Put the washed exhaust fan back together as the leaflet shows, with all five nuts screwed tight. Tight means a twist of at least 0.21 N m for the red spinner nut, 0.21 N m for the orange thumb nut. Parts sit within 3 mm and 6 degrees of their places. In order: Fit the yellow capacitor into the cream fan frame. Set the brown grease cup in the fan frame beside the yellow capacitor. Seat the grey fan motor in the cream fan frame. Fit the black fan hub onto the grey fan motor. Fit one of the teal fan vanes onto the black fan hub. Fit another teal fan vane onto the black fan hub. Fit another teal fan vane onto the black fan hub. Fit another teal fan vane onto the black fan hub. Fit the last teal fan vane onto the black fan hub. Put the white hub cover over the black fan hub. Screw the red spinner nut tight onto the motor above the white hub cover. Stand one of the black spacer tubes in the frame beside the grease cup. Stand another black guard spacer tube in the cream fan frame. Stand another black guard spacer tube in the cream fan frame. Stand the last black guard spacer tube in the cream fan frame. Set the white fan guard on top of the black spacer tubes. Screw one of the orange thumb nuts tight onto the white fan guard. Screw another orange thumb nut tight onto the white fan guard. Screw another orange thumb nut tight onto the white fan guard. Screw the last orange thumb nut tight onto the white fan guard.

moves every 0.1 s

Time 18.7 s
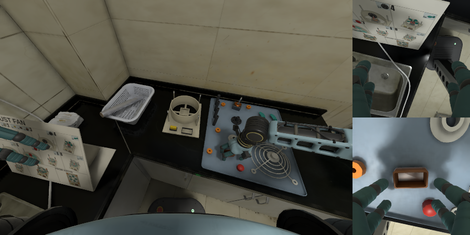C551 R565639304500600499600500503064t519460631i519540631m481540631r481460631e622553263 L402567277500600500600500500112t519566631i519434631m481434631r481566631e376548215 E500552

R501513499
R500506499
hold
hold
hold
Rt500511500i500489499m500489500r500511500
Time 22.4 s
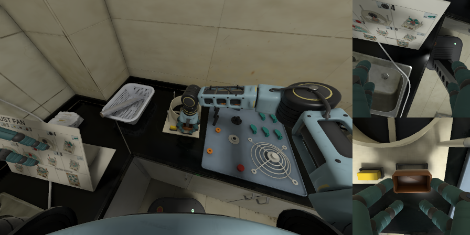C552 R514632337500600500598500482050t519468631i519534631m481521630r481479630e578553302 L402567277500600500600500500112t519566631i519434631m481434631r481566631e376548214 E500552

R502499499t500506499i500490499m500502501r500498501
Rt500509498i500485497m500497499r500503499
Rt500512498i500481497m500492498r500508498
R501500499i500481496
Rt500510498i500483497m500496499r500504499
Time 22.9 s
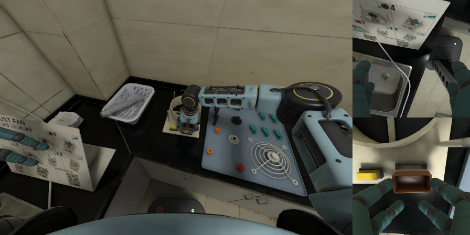C552 R514632337500600500598500482050t519468631i519534631m481517629r481482629e578553302 L402567277500600500600500500112t519566631i519434631m481434631r481566631e376548214 E500552

Rt500509498i500485497m500501500r500499500
R501500499t500506499i500489498m500506501r500494501
R500504499500501500500t500505500i500491499m500508502r500492502
R500509498
R500513498t500508499i500487498m500499500r500500501
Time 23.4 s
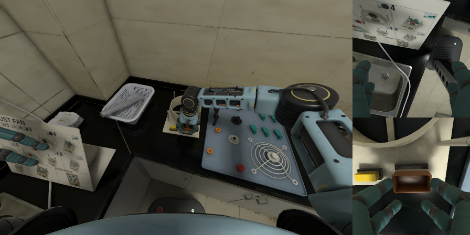C552 R514634337500600500598500481051t519468631i519534631m481523630r481476630e578554302 L402567277500600500600500500112t519566631i519434631m481434631r481566631e376548214 E500552

R501514498t500511498i500482497m500494498r500506498
R501510499m500493498r500508498
Ri500483497m500496499r500505498
Rt500509498i500485497m500500501r500500499
Rt500507499i500488498m500503501r500496501
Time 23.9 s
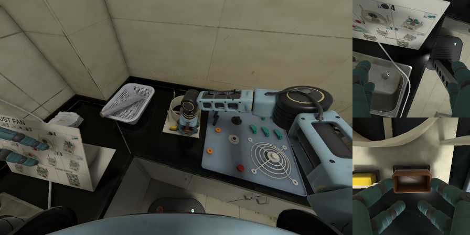C552 R514637337500600500598500481050t519468631i519534631m481517629r481483628e577556302 L402567277500600500600500500112t519566631i519434631m481434631r481566631e376548214 E500552

Rt500506499i500490498m500505501r500494501
R501500499i500490499m500505501r500494502
R501501499500501500500i500489499r500497501
R501502499t500509499i500485498m500498500r500503500
R501502500t500510498i500482496m500494498r500506498
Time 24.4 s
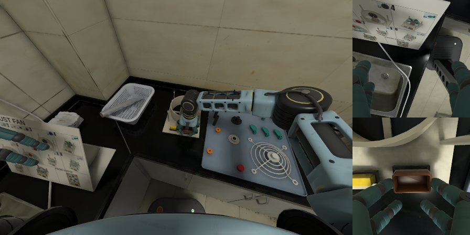C552 R514638337500600500598500480050t519468631i519534631m481521630r481479630e577557302 L402567277500600500600500500112t519566631i519434631m481434631r481566631e376548214 E500552

R501503500r500506498
R500504499i500484497m500497499r500503499
R500505499t500509499i500486498m500501501r500499501
Rt500508499i500487498m500503501r500497501
Ri500488498m500504501r500496501
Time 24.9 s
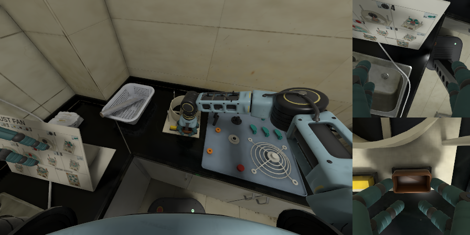C552 R514640337500600500598500480050t519468631i519534631m481518629r481481629e577558302 L402567277500600500600500500112t519566631i519434631m481434631r481566631e376548214 E500552

Rt500507499i500489499
hold
Rt500508499i500487498m500499500r500501500
R501500499t500510498i500484497m500497499r500503499
R501502499
R501505499t500509499
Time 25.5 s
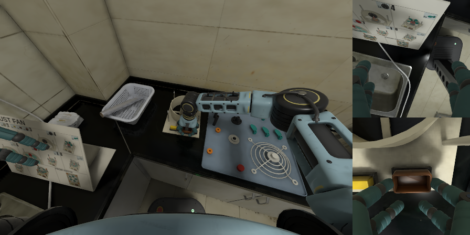C552 R514640337500600500598500480050t519468631i519534631m481519629r481481629e577558302 L402567277500600500600500500112t519566631i519434631m481434631r481566631e376548214 E500552

Ri500485498m500499500r500500501
Rt500508499i500486498m500501501
Ri500487498r500498501
Rt500507499i500488498m500503500r500498500
Ri500489498m500503500r500497500
R501501499t500505499i500492499
Rt500502500i500497500m500499500r500501500
Rt500499500i500501500m500499500r500501500
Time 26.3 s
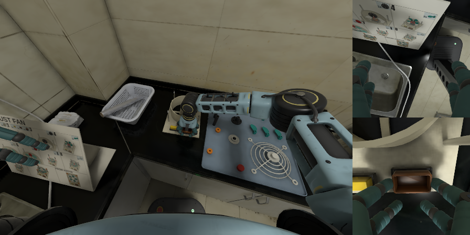C552 R514641337500600500598500480051t519468631i519535631m481521629r481478630e577558302 L402567277500600500600500500112t519566631i519434631m481434631r481566631e376548215 E500552

Rt500497500i500503500m500501500r500498500
Rt500495500i500505500m500504500r500495500
Rt500489500i500510500m500517501r500483501
Rt500494500i500506500m500517501r500484501
Rt500498500i500500499m500514501r500487501
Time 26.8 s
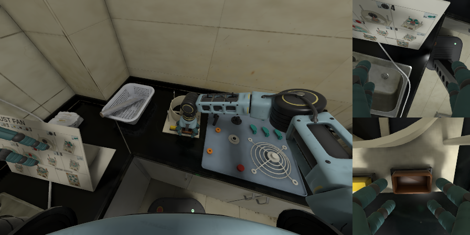C552 R514641337500600500598500480069t519458631i519543631m481535631r481465631e576558302 L402567277500600500600500500112t519566631i519434631m481434631r481566631e376548214 E500552

R501497499i500497500
R501489499e500492501
R501479499
R503466495
R505459489
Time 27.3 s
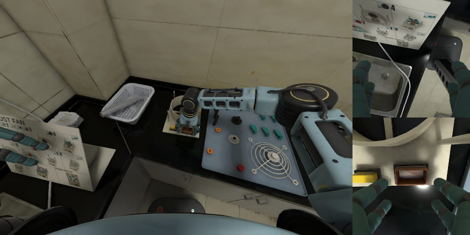C552 R514633336500600500598500480065t519459631i519540631m481539631r481461631e578554302 L402567277500600500600500500112t519566631i519434631m481434631r481566631e376548214 E500552

R508463478e514466495
R510475468499499500500e499432493
R514486467e488418489
R516493472499501499500e483429487
R514497482e488457489
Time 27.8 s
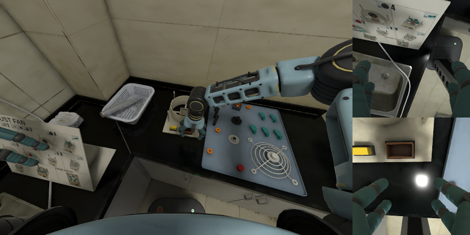C551 R518625326500600501598500481064t519459631i519540631m481540631r481460631e578530298 L402567277500600500600500500112t519566631i519434631m481434631r481566631e376548214 E500552

R509499491e493480494
hold
hold
hold
hold
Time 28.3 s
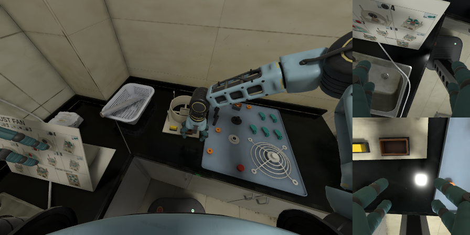C552 R520624324500600500598500480064t519459631i519540631m481540631r481460631e576524297 L402567277500600500600500500112t519566631i519434631m481434631r481566631e376548215 E500552

hold
hold
R500500499
hold
hold
R500499499
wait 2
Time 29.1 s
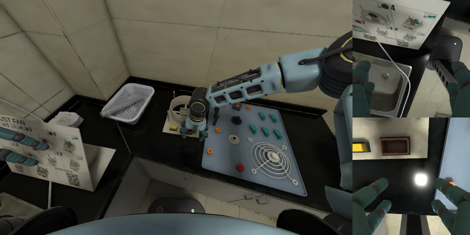C552 R520624324500600500598500480064t519459631i519540631m481540631r481460631e576525297 L402567277500600500600500500112t519566631i519434631m481434631r481566631e376548215 E500552

B500500502
B499498509
B498495521
B497491535
B496488547
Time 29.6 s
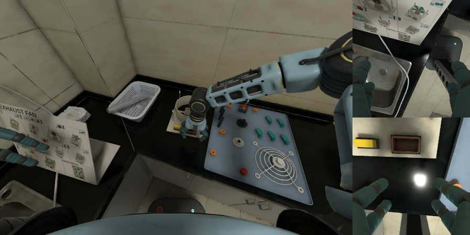C552 R520624323500600500598499480064t519459631i519540631m481540631r481460631e577524295 L402567277500600500600500500112t519566631i519434631m481434631r481566631e376548217 E500552

B495486558
B495485566
B494483571
B494482574
B494482575
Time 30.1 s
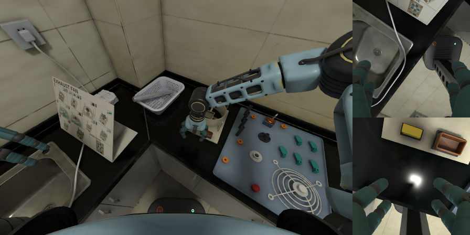C551 R520624324500600500598499480064t519459631i519540631m481540631r481460631e577525295 L402567277500600500600500500112t519566631i519434631m481434631r481566631e375548219 E500552

B494483573
R501500499 B495484568
B495485561
B496487551
B497490539
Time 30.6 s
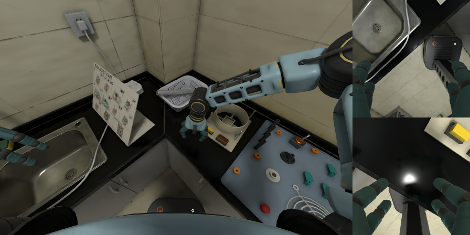C551 R520624324500600500598499480064t519459631i519540631m481540631r481460631e576525296 L402567277500600500600500500112t519566631i519434631m481434631r481566631e375548217 E500552

B498494527
B498497513
hold
hold
hold
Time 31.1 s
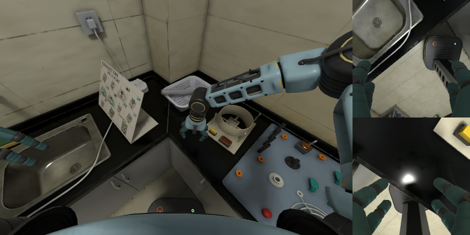C552 R520624323500600500598499480064t519459631i519540631m481540631r481460631e576525297 L402567277500600500600500500112t519566631i519434631m481434631r481566631e376548215 E500552

hold
E489500
E463500
E429500
E397500
E377499
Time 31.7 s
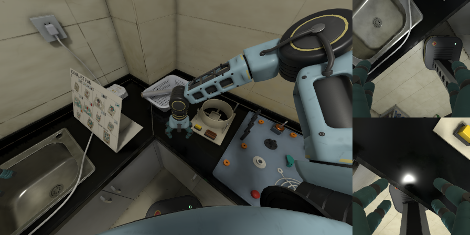C551 R497624326500600500600500505064t519459631i519540631m481540631r481460631e558524313 L394567252500600500597500524112t519566631i519434631m481434631r481566631e384548185 E487552

E371499
E383499
E410500
E446500
hold
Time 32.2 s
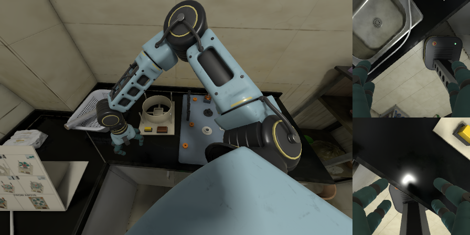C551 R447624309500600500582500558064t519459631i519540631m481540631r481460631e505525332 L400567192500600500569500573112t519566631i519434631m481434631r481566631e427548130 E454551

hold
hold
hold
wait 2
R506492504500499500500
R511485510500498500500
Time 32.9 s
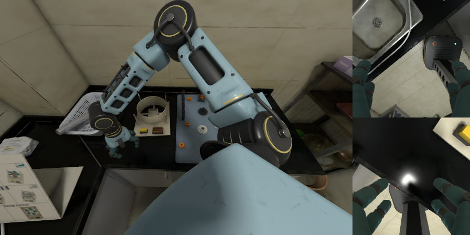C551 R445624308501600500580499561064t519459631i519540631m481540631r481460631e502524332 L401567189500600500566500575112t519566631i519434631m481434631r481566631e431548128 E452551

R522480522500496500500
R533480532500494500500
R543482542500492500500e560506525
R550484549500490500500e576524530
R554487554500489500500e583540527
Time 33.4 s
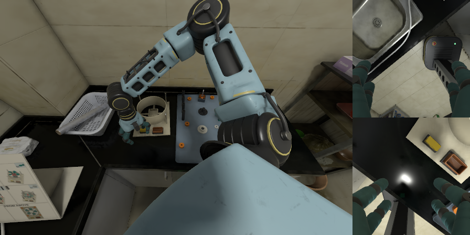C551 R458616322499600500573500568064t519459631i519540631m481540631r481460631e524525341 L401567189500600500566500575112t519566631i519434631m481434631r481566631e431548128 E452551

R555489556500489499500e584548518
R556491557500489499500e578545505
R557492557501489498500e570535495
R557494557501489499500
R557495556501489499500
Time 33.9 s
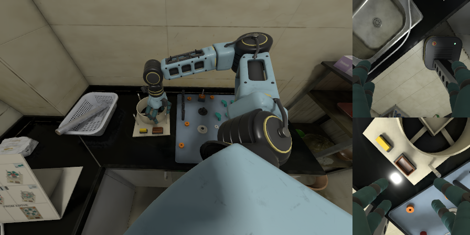C551 R482611347499600499561501579064t519459631i519540631m481540631r481460631e557542343 L401567189500600500566500575112t519566631i519434631m481434631r481566631e430548128 E452551

R557497556501489499500
R557497556501489498500
R557498557501489498500
R556499556501489498500
R556501556501489499500
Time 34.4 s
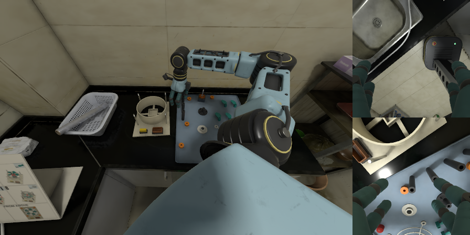C551 R505610371499600499547501588064t519459631i519540631m481540631r481460631e574550336 L401567189500600500566500575112t519566631i519434631m481434631r481566631e430548128 E452551

R557502556501489499500
R557503556501489499500
R556505556501489499500
R555508555501490499500
R553511553502490499500
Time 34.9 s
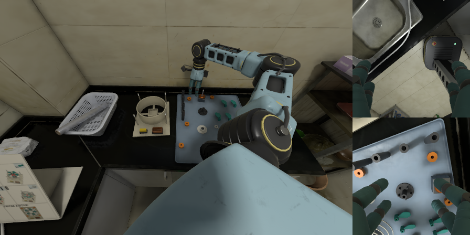C551 R529612396499600499531502595064t519459631i519540631m481540631r481460631e575551335 L401567189500600500566500575112t519566631i519434631m481434631r481566631e430548128 E452551

R546514545502491499500
R537517536502493499500
R523520523502495499500
R512520512
R504514504
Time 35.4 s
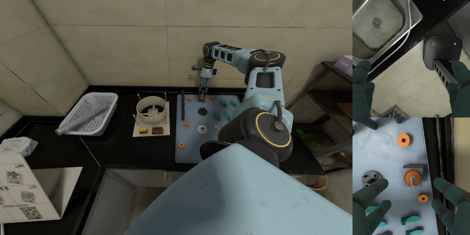C551 R543620410500600499522501598064t519459631i519540631m481540631r481460631e568551339 L401567189500600500566500575112t519566631i519434631m481434631r481566631e430548127 E452551

hold
hold
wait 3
R500499499
hold
hold
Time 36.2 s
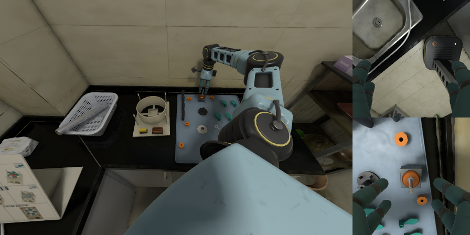C551 R544622411500600500522500598064t519459631i519540631m481540631r481460631e568551339 L401567189500600500566500575112t519566631i519434631m481434631r481566631e430548128 E452551

R501503498500501500500
R503509498
R503517498
R502523499
R500526499
